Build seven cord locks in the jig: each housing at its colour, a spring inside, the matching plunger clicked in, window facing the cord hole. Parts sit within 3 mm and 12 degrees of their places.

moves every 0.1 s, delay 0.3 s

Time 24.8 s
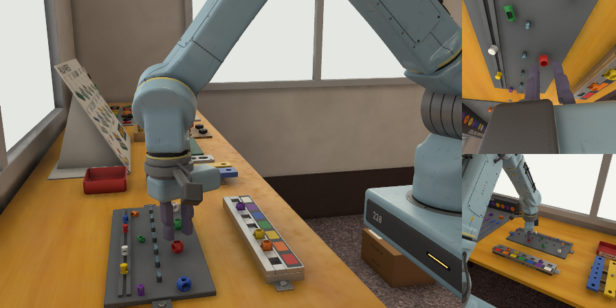C514 R475574409500600500579500561021e530464420

R501505500
hold
hold
R499500499500499500480
hold
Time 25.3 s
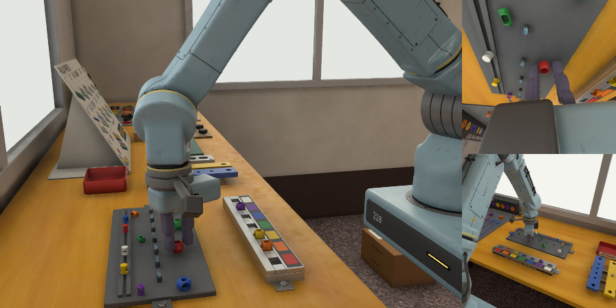C514 R475578409500600500579500561021e528466420

R500500500
hold
hold
hold
R500496500
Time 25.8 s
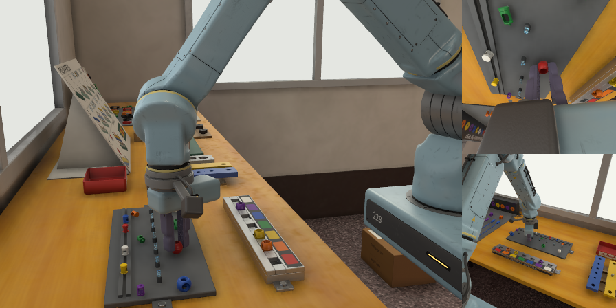C514 R475578409500600500579500562014e528467420

R501493500500501500500
R509491497500504500500
R518490494500508500500
R531490489500511500500
R541492486500513500500
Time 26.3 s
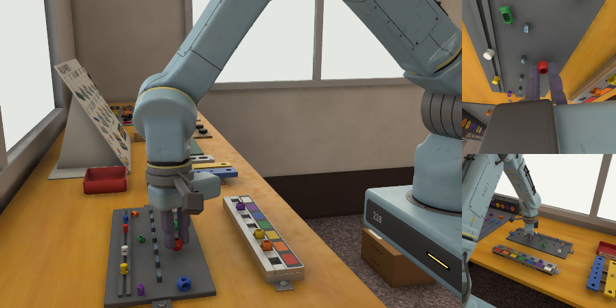C514 R475576409500600500579500561013e529466420

R545495485500513500500
R546497485500514500500
R542500486500514499500
R537502488500513499500
R528505491500512500500
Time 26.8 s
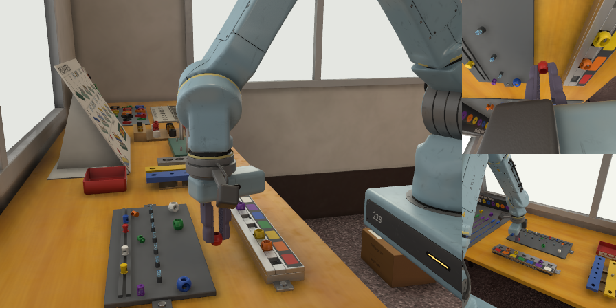C514 R492572403499600499590501544013e541457415

R517506494500509500500
R508508497500505500500
R502508499500502500500
R500507500
R500505500
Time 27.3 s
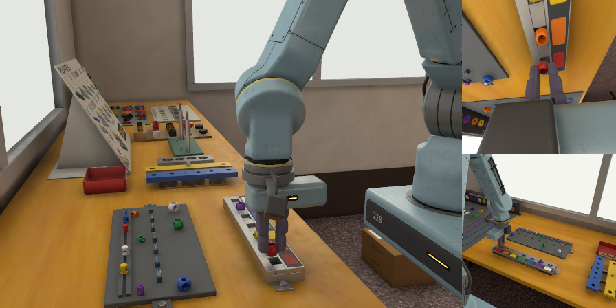C514 R510574397500600499597501522013e551453408

hold
hold
hold
R500500500500500500510
R500500500500500500507
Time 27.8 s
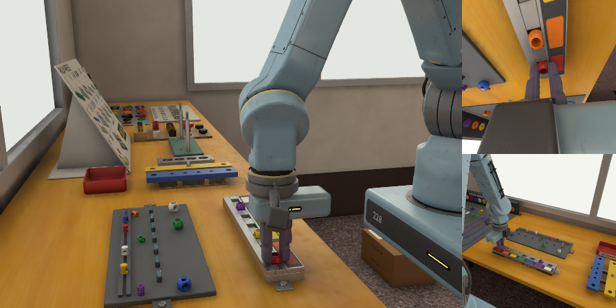C514 R510577397500600499598501521013e549455407

hold
hold
R500497500
R499492500
R495489503500499500500
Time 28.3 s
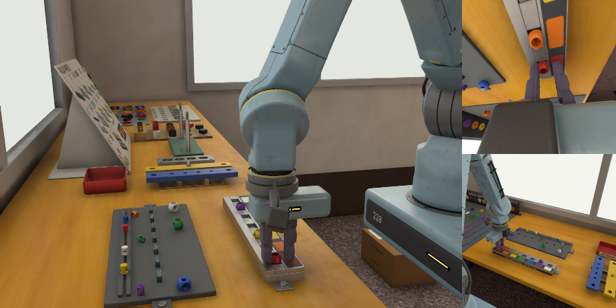C514 R510577397500600499598501521021e549455407

R489489510500498500500
R479491519500497500500
R469493528500496500500
R463496533500496500500
R461497535500496500500
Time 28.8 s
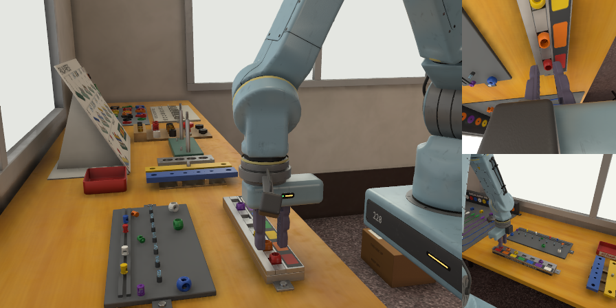C514 R507572400500600499597501523021e550453409

R462499534500496500500
R462501534500495500500
R464503532500495500500
R467504530500496500500
R472505525500496500500
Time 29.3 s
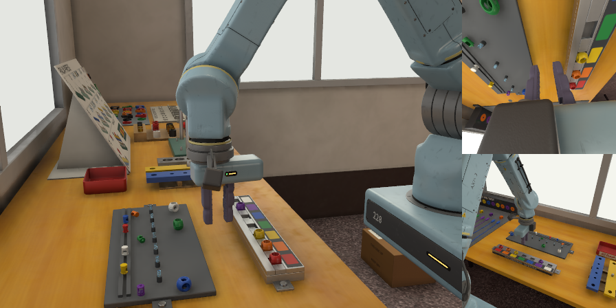C514 R485571420500600499595500531021e537457423

R481507517500497501500
R490506509500498501500
R496503503
hold
hold
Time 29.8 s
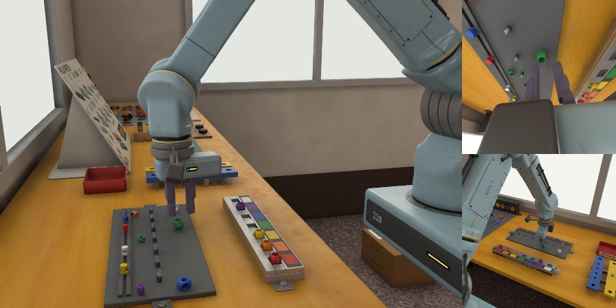C514 R473573431500600499593501537021e529462429

R500505500
R499510501
R499511501
R500508500
R501504499
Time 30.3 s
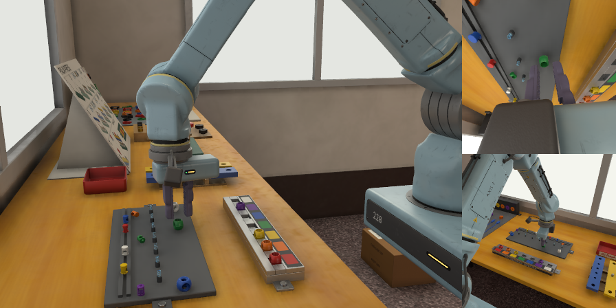C514 R472576431499600499593501537021e526464430

R500502500
hold
R500500500501500500480
hold
R500500500500500500500
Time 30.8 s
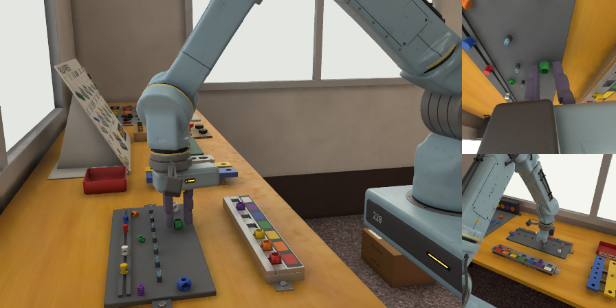C514 R472578432499600499593501537021e525466430

hold
hold
hold
R500497500
R502493500
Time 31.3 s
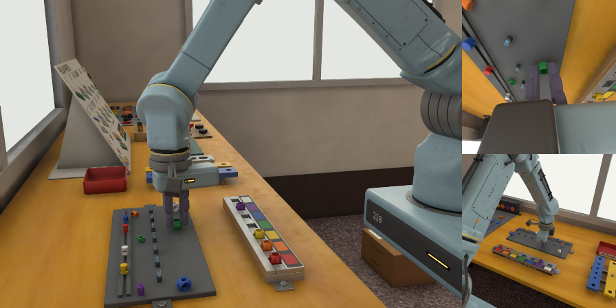C514 R472578432499600500593501537014e525466429

R508491499500502500500
R516491498500503500500
R527492497500504500500
R536493496500505500500e520482501
R540495495500505499500
R540497496500505499500
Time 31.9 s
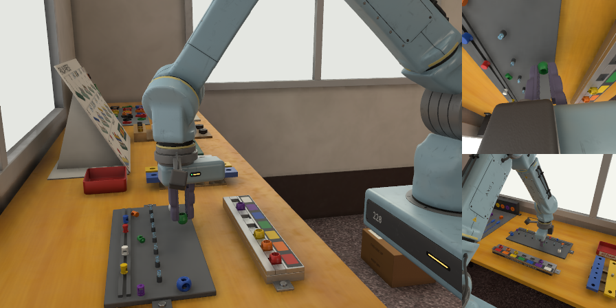C514 R476575431499600500594501535013e529462429

R537500496500505500500
R532501497500505500500
R525503498500505500500
R516506498500504500500
R507508499
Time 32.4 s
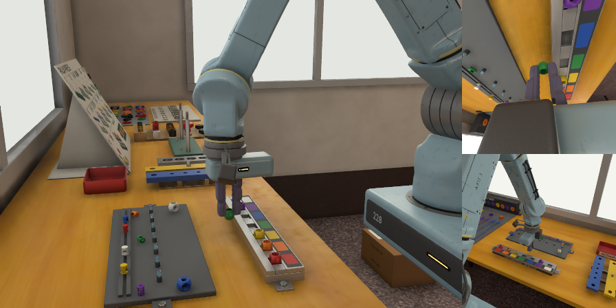C514 R496573429499600500596501526013e540453428

R502508500
R500506500
R500504500
R500503500
hold
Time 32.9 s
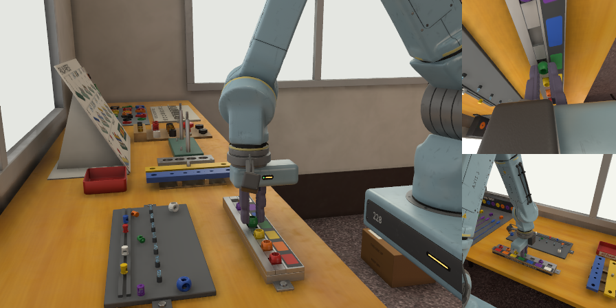C514 R504576428499600500598501521013e540453427

hold
R500500500500500500510
R500500500500500500507
hold
hold
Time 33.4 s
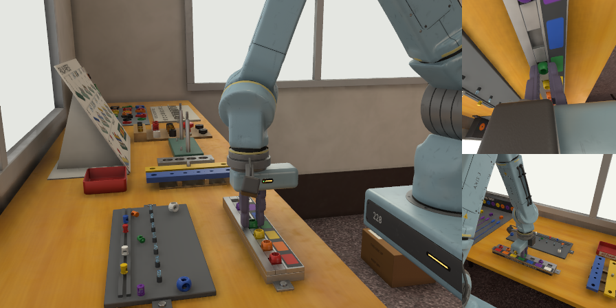C514 R504577428499600500598501521014e540453427

R500499500
R499495500
R498490501500501500500
R493488505500508500500
R486489510500517500500
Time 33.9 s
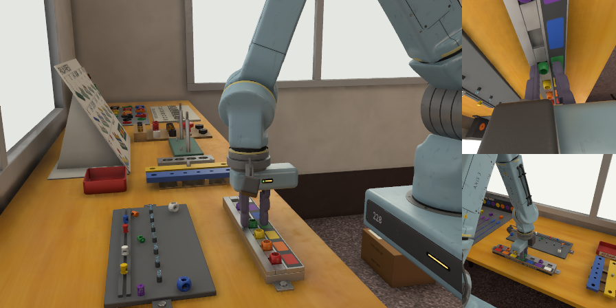C514 R504577428499600500598501521021e540453427

R476492517500523499500
R468495523500526500500
R464497527500527500500
R465498527500528500500
R464500527500528500500
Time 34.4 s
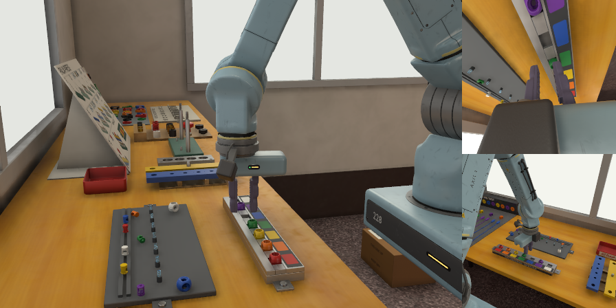C514 R498571432500600500600500499021e541452427

R466502526500527500500
R468504524500527500500
R472505521500527501500
R479506515500524501500
R487507510500519500500
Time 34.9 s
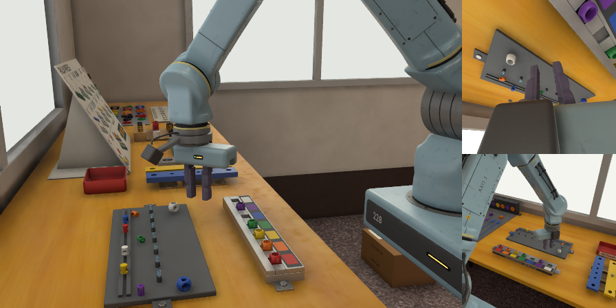C514 R477571448500600499583500445021e528463428

R494505504500510500500
hold
R500499500500500501500
hold
R500501500500500500500
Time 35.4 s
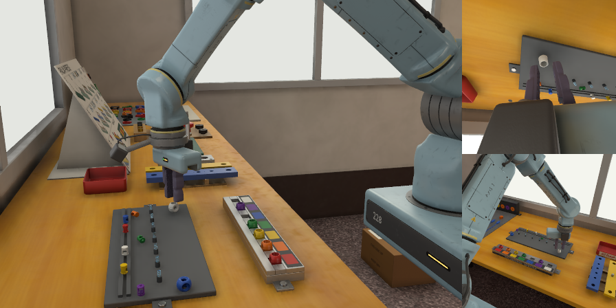C514 R468574454500600499561499420021e523469428

R500504500500501500500
R500508500500502500500
R501510500
R501509500
R500505500
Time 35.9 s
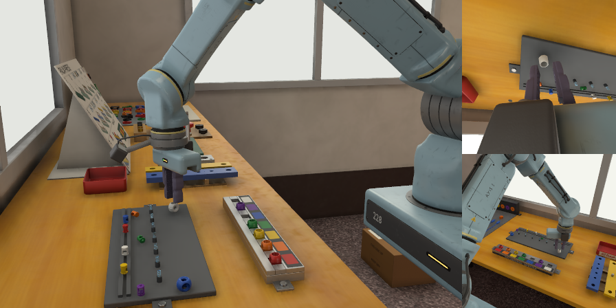C514 R468574454499600499560500420021e523469428

hold
hold
R500500500500500500480
hold
hold
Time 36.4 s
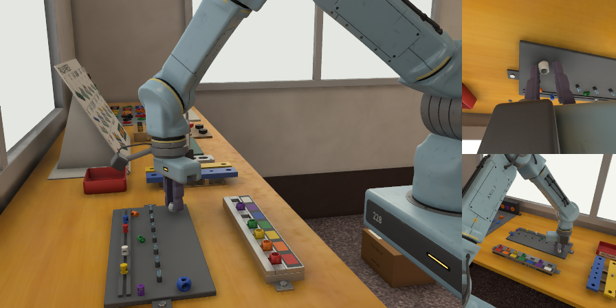C514 R469578454499600499559500419021e521471427

hold
hold
hold
hold
hold
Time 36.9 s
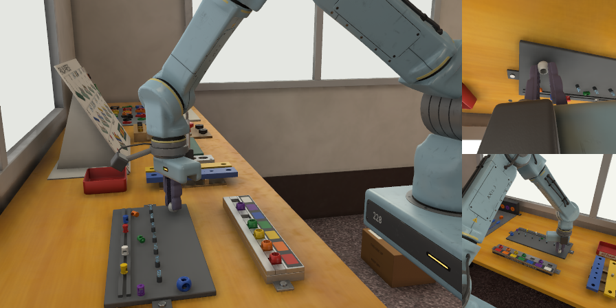C514 R469578454499600499559500419014e521471427

R500496500
R502493500500498500500
R510491501500487500500
R520491503500474500500
R534491506500464500500
R544493508500458500500
R545496507500456500500
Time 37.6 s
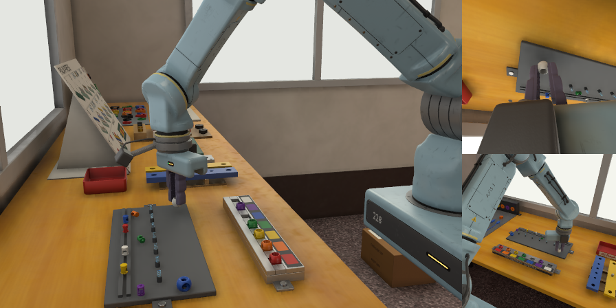C514 R471575455499600499569500428013e523469428

R541499506500456500500
R530503505501461499500
R520505503501469499500
R509508501500482500500
R504508501
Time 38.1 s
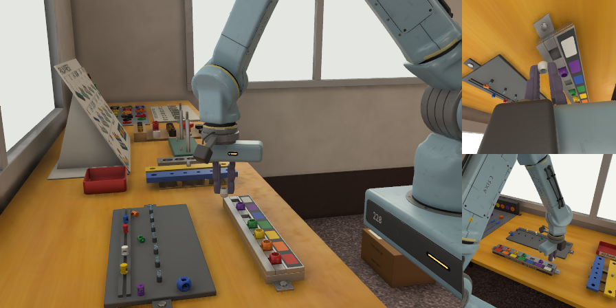C514 R493573458499600499600501499013e534455442

R500507500
R500504500
R500502500
hold
hold
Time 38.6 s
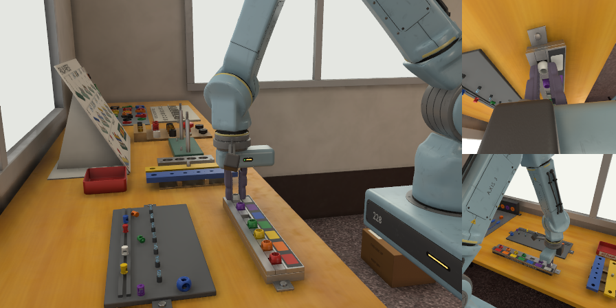C514 R497577459499600500598501521013e534454446

R500500500500500499510
R500500500500500500507
R500501500500500500500
hold
R500499500
R499494500
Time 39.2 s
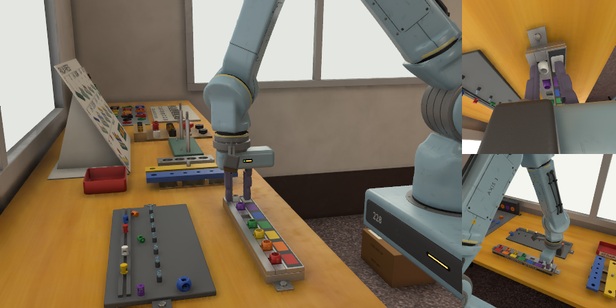C514 R497577459499600500598501521021e534455446

R499490499e507494501
R497489491500499500500
R495491481500498500503
R493494468500498500500
R491495459500498500500
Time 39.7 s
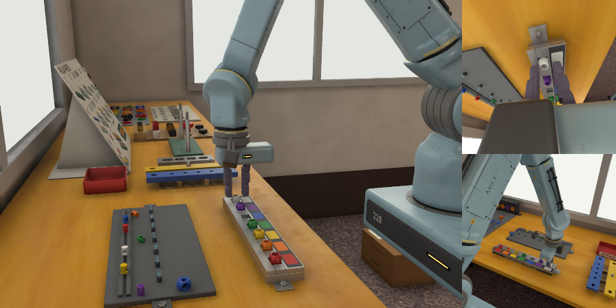C514 R497574458499600500598501521021e535453446

R490497455500497500500
R490498454500497500500
R490499455500497500500
R490499454500497500500
R490500455500497500500
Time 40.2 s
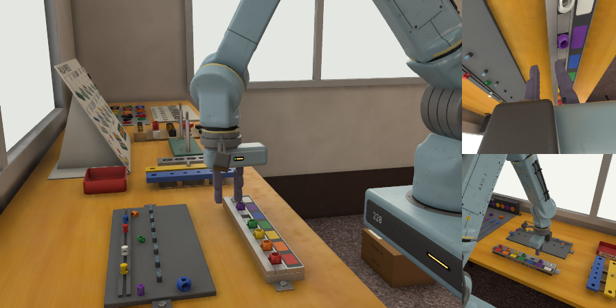C514 R492571438500600500597501526024e538453435

R490501455500497500500
R490501455500497500500
R490502454499497500500
R489502454499497500500
R489503455500497500500
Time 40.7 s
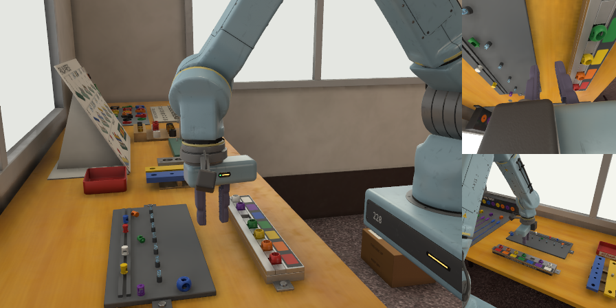C514 R486571411500600500595500531024e538458417

R491504458500496501500
R492505463
R494506473500498500500
R496506482500498500500
R498504491499498500500
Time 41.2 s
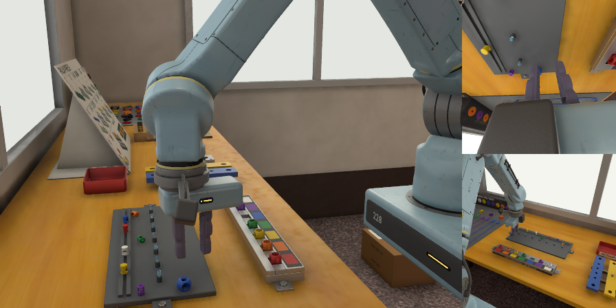C514 R481572390499600500593501537024e537464407

hold
R500500501500500500500
hold
hold
R499505501500501500500
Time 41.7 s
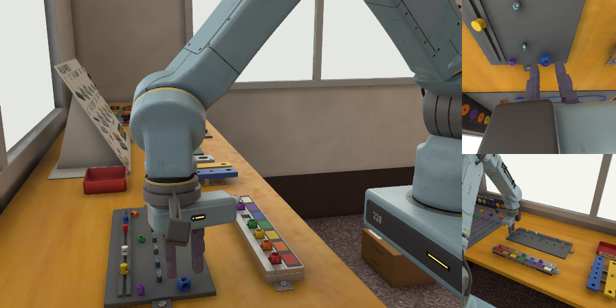C514 R479574383500600499592501539024e536469402

R499509501500502500500
R500511501
R501509500
R500505500
hold
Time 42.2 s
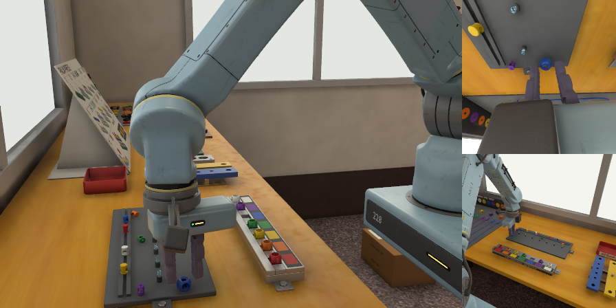C514 R479577383500600499593500537024e535470401

R500500500
R500500500500500500477
hold
hold
hold
hold
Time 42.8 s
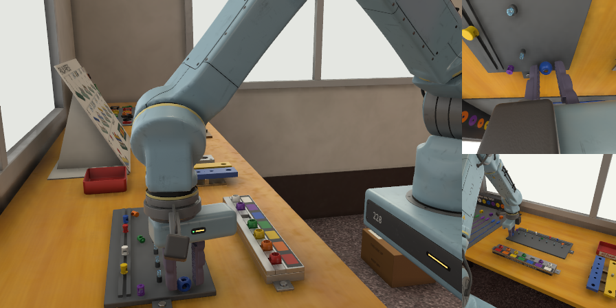C514 R479579383500600499593501537023e535471401

hold
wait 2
R500496500
R500493501500498500500
R500492506500488500500
R500493513500476500500
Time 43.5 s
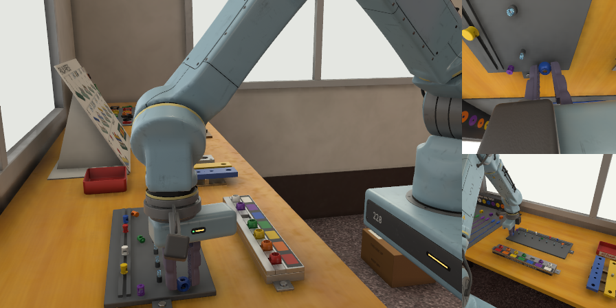C514 R479579383500600499593501537018e535471401

R500494523500466500500
R501496531500460500500
R501498534500459500500
R501500533500458500500
R501502530500458500500
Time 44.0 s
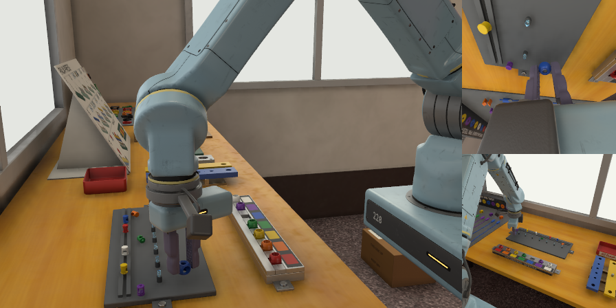C514 R479575391500600500571501571018e533466412

R501503527500459500500
R500504520500463500500
R500505513501470500500e492502519
R500506506501483500500
R500506502
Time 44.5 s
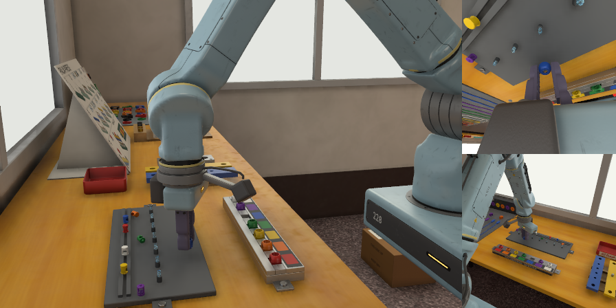C514 R480576407500600499500501600018e528463429

R501505499500499500500
R501504500
R500502500
hold
hold
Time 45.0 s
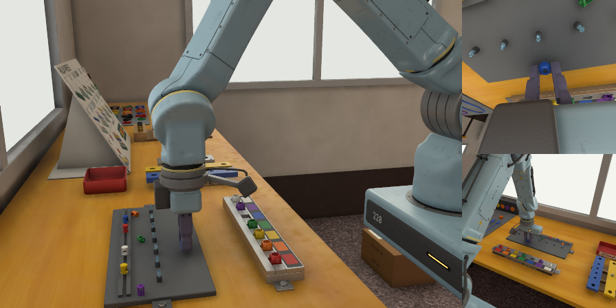C514 R480578410500600500478500598018e526464431

hold
R500500500500500500510
R500500500500500500506
hold
hold
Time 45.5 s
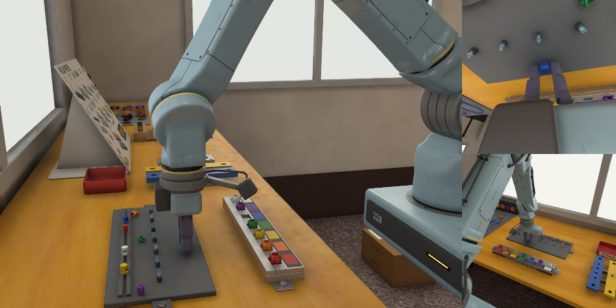C514 R480579410500600500479500598018e526465431

R500497500
R500491499
R501489499499500506500
R501491500496501516500
R502493501495501522503
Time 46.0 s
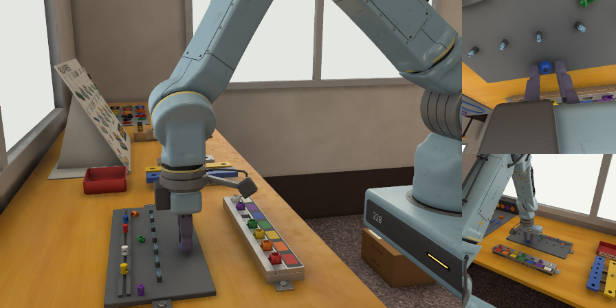C514 R480578410500600500479500598024e526464431

R502495501495500523500
R502497499495500519500
R501498500497500510500
R500499500
R500500500500500501500
